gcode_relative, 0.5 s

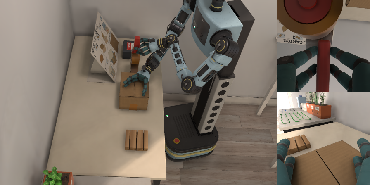R 495 85 155, 69 70 -17, 71 -70 0, 112, tips 19 -66 131, 19 66 131, -19 65 131, -19 -64 132. L 439 -109 291, 87 -30 -39, 28 95 -11, 15, tips 18 16 130, 19 -16 131, -19 -16 131, -19 15 130. Base. Camera 850 1288 1609, -19 -61 -77, -97 24 6

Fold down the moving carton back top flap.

T1 M100 (middle) 0.0 1.2 -0.6
T1 M100 (ring) 0.0 -1.9 -1.0
T2 G91 G1 X1.0 Y1.8 Z0.8 A0.0 B0.0 C0.0 S0.2
